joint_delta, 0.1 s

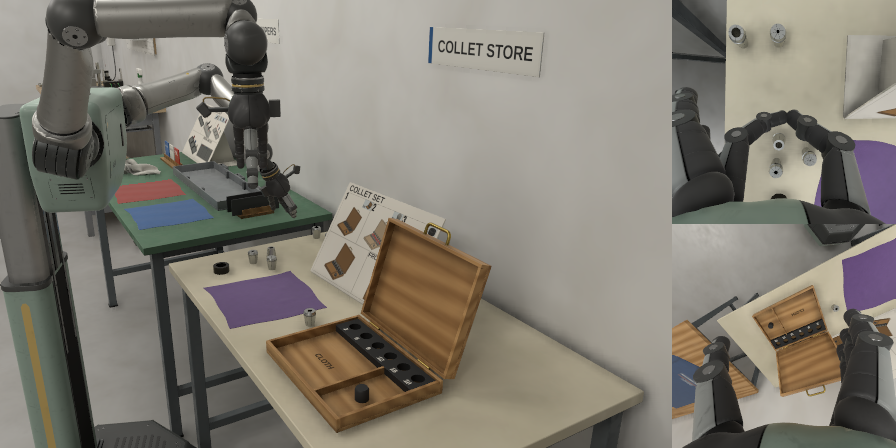R joints -16 147 12 84 -83 55 13, 481 -468 486, 0 0 -100, 0 100 0, 126, tips 0 -75 145, 23 74 147, 0 74 147, -23 74 147. L joints 108 39 -125 108 -62 -19 -92, 597 262 146, 39 16 -91, 37 -93 0, 0, tips 0 11 142, 23 -95 135, 0 -2 142, -23 -95 135. Torso joints 791. Base. Camera 485 -1627 788, 13 93 -34, 99 -14 -1

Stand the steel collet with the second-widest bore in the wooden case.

R499501500499500500500500 L496507507489503525501500t500499499i500501500m500501499r500501500
